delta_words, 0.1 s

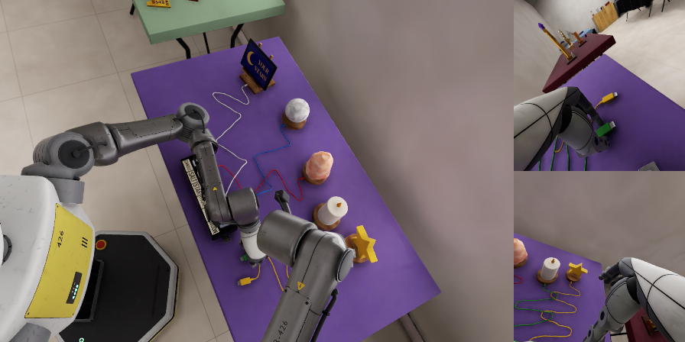R 214 695 130, 0 100 0, 100 0 0, 104, tips 9 -10 133, 25 112 135, 7 113 135, -11 113 131. L 97 1014 173, 0 100 -1, -45 1 89, 12, tips 15 -30 134, 16 -70 136, 7 -47 81, -11 -43 72. Camera 1030, 11 90 42, 99 -12 0

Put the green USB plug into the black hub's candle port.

R right 0 L down 3 away 1 tipaway 0 close 6t501496500i501507499m500500500r500500499
